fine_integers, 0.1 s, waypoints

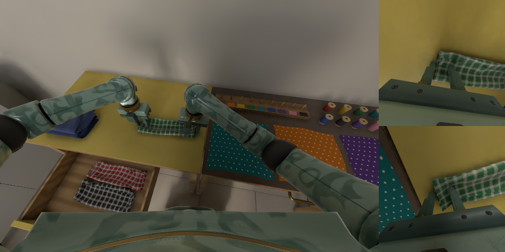R 469 -13 774, 2 5 -100, 15 99 5, 36. L 502 209 774, 0 -5 -100, -14 -99 5, 34. Base. Head 0 58. Camera 155 0 1306, 53 0 -85, 0 -100 0
46917,-1298,77357,2372,31198,848,3593,50165,20922,77384,30864,-2162,68,3358,0,0,0,-12,10113

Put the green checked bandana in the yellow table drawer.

46939,-961,77049,2380,31198,1006,2693,50121,20647,77080,30834,-2175,7,2444,2,-6,4,-52,10107
